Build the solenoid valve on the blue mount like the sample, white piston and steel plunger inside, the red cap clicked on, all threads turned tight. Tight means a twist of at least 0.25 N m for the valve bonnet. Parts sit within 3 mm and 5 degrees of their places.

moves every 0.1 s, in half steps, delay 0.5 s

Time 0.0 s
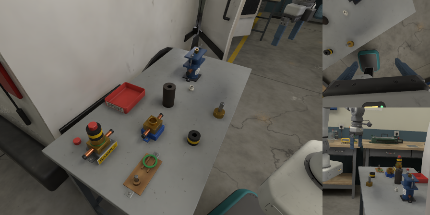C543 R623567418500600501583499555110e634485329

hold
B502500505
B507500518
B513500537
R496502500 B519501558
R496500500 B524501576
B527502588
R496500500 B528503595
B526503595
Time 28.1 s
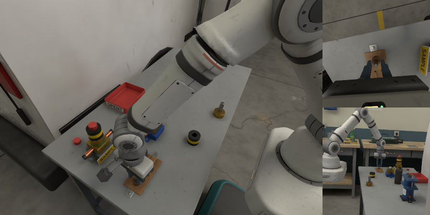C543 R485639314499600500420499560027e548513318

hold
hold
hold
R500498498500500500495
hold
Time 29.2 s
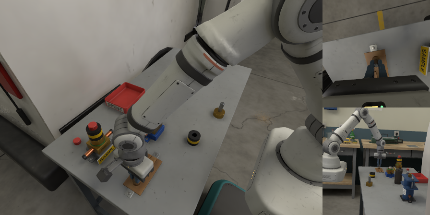C543 R485639314500600500420500560011e548513317

R505454522
R510452546
R515452573
R520458593
R522462601
R521464603
R521464603
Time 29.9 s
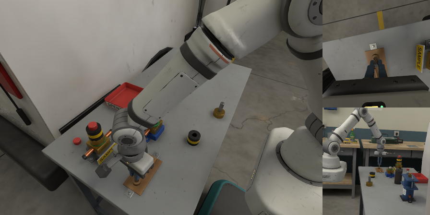C543 R486633317499600500420499560011e553509320

R521466603
R522468599
R520470593
R518478579
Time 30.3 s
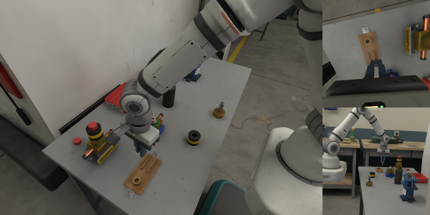C543 R490624335499600500420500560011e559503329

R513488563
R508500540
R505506524
R502508510
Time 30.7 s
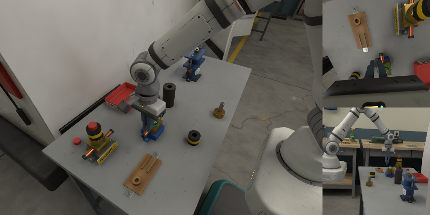C543 R495617358499600500420500560011e565501338

R500506504
R500504500
hold
hold
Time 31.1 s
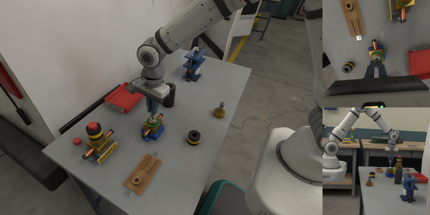C543 R497616367500600500420500560011e566501342

R502510500
R502518500
R500524500
R500522500
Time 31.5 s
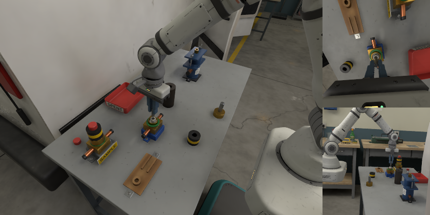C543 R497617368500600501420499560011e565501342

R500520498
R500518500
hold
hold
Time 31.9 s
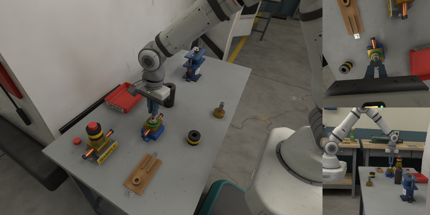C543 R497621368500600500420500560011e564502343

R500502500500500500514
hold
hold
R500502500
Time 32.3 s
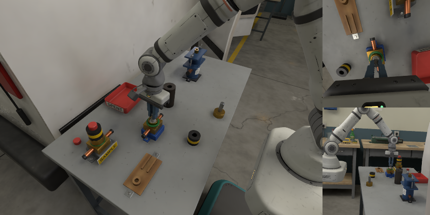C543 R497623368500600500420499560011e562504344

hold
hold
hold
hold
R502480500500498500540
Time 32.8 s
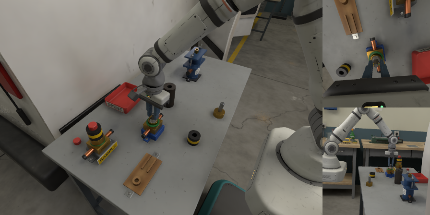C543 R497624368500600500420499560025e562504344

R508462504500496500540
R539462514500492500540
R575476527500490500540
R600494536500488500540
R608504539500488500539
R608510541500488500500
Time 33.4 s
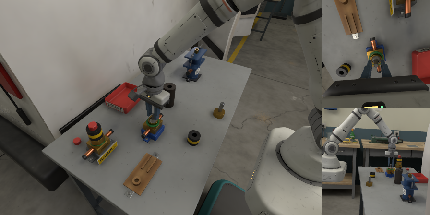C543 R498621368500600500419499559025e564502343

R608512541500488500500
R610510539500486500500
R610510539500486498500
R610510539500488498500
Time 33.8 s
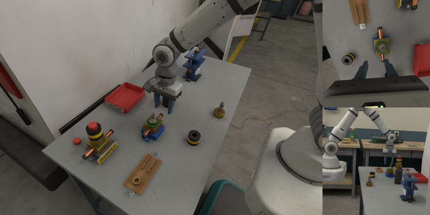C543 R513618374499600500415499553057e576496344

R608512541500488498500
R608512541500488500500
R608512541502486500500
R604518537502486500500
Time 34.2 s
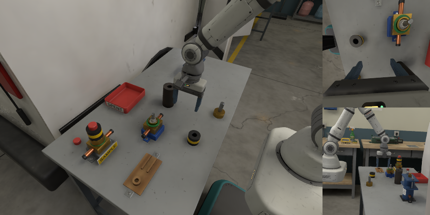C543 R538620383499600500410499544083e587492347

R594528534500488498500
R563542523500488498500
R531552513500488498500
R506546504502488498500
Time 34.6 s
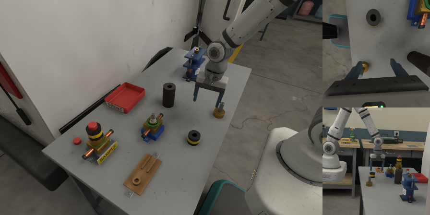C543 R558623390499600500407499537083e597490349

R500532502502488500500
R500516500500490500500
R502508500
R500504500500498500500
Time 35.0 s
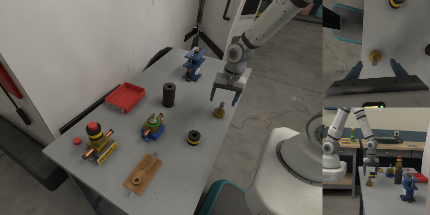C543 R574629395499600500404499528083e598492357

hold
hold
hold
R498514502
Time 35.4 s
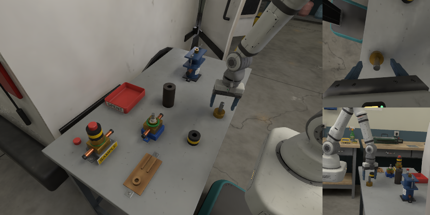C543 R575635396499600500402499520083e596494361

R498530502500500500483
R498540502
R498538502
R500530500
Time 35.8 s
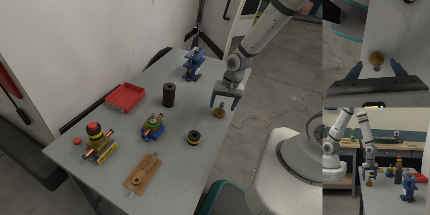C543 R575636396499600500402499520083e596494361

R500520500
R500510500
hold
hold
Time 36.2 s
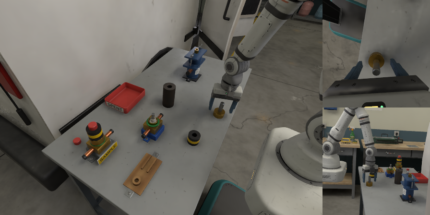C543 R574642396499600500402499520077e592498367

R500498500500500500478
hold
R500500500
hold
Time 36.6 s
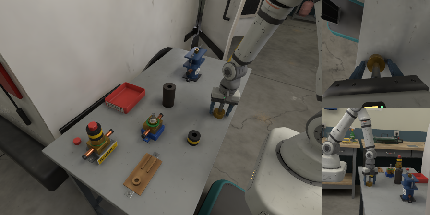C543 R574645396499600500402499520066e591500369

hold
hold
hold
hold
R496482498500494500490
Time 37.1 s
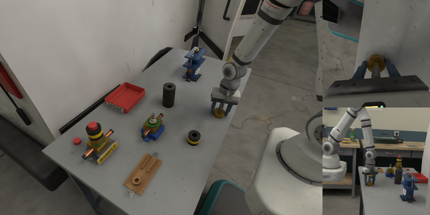C543 R574645396499600500402499520049e591500369

R488466495500484500500
R461452486500476500500
R433450475500470500500
R412452468500468500500
R404458462500468500500
R400460462500468502500
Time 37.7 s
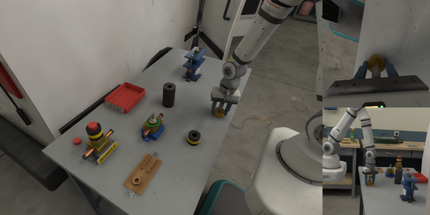C543 R573642396499600500401499515049e592498366

R400460462498468502500
R400460462498468502500
R400462464498468500500
R400462462500466500500
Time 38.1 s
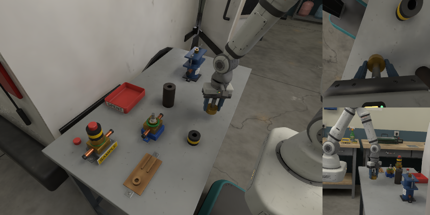C543 R557633390500600500400500493049e588494356

R400462462500466500500
R400460462500468502500
R400460464498468502500
R402464464498468502500
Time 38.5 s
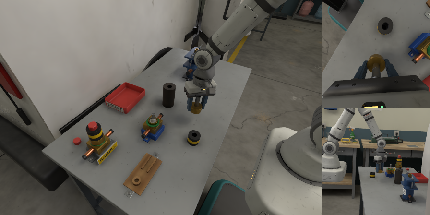C543 R537625382500600500404500471049e583494349

R408470466498468500500
R423482471500468500500
R441496477500468502500
R463506486500468502500
